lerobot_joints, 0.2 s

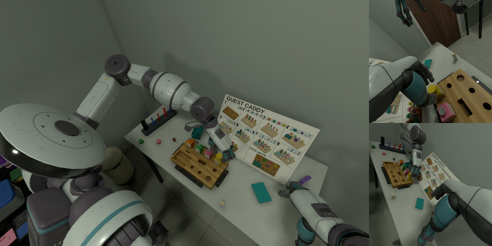R joints 25 69 60 116 103 -106 -14, 453 -565 1065, 0 1 -100, 83 56 0, 119, tips 21 -14 152, 30 130 154, 6 130 155. L joints 147 13 -106 103 118 -40 -16, 589 -247 916, 0 1 -100, 9 100 1, 37, tips 22 -29 153, 34 -87 155, 9 -87 155. Torso joints 279. Camera 221 -454 1634, 45 50 -74, 63 -76 -13
{"right_j1.pos": 25.2, "right_j2.pos": 69.1, "right_j3.pos": 59.6, "right_j4.pos": 115.5, "right_j5.pos": 102.6, "right_j6.pos": -105.8, "right_j7.pos": -14.0, "right_grip.pos": 100, "right_thumb_x.pos": 21.3, "right_thumb_y.pos": -13.6, "right_thumb_z.pos": 151.9, "right_index_x.pos": 29.9, "right_index_y.pos": 129.6, "right_index_z.pos": 153.6, "right_middle_x.pos": 5.8, "right_middle_y.pos": 130.3, "right_middle_z.pos": 154.5, "left_j1.pos": 146.7, "left_j2.pos": 13.1, "left_j3.pos": -106.2, "left_j4.pos": 102.9, "left_j5.pos": 117.6, "left_j6.pos": -39.8, "left_j7.pos": -16.4, "left_grip.pos": 31, "left_thumb_x.pos": 21.7, "left_thumb_y.pos": -29.5, "left_thumb_z.pos": 153.2, "left_index_x.pos": 33.9, "left_index_y.pos": -86.6, "left_index_z.pos": 154.8, "left_middle_x.pos": 9.0, "left_middle_y.pos": -86.8, "left_middle_z.pos": 154.6, "t1.pos": 278.9}

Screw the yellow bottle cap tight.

{"right_j1.pos": 25.2, "right_j2.pos": 69.1, "right_j3.pos": 59.6, "right_j4.pos": 115.5, "right_j5.pos": 102.6, "right_j6.pos": -105.8, "right_j7.pos": -14.0, "right_grip.pos": 100, "right_thumb_x.pos": 21.2, "right_thumb_y.pos": -13.5, "right_thumb_z.pos": 151.9, "right_index_x.pos": 30.0, "right_index_y.pos": 129.5, "right_index_z.pos": 153.6, "right_middle_x.pos": 5.7, "right_middle_y.pos": 130.2, "right_middle_z.pos": 154.5, "left_j1.pos": 156.2, "left_j2.pos": 11.1, "left_j3.pos": -115.4, "left_j4.pos": 108.0, "left_j5.pos": 109.2, "left_j6.pos": -28.1, "left_j7.pos": 8.1, "left_grip.pos": 31, "left_thumb_x.pos": 21.7, "left_thumb_y.pos": -29.5, "left_thumb_z.pos": 153.2, "left_index_x.pos": 34.0, "left_index_y.pos": -87.2, "left_index_z.pos": 154.8, "left_middle_x.pos": 9.0, "left_middle_y.pos": -86.6, "left_middle_z.pos": 154.6, "t1.pos": 278.7}
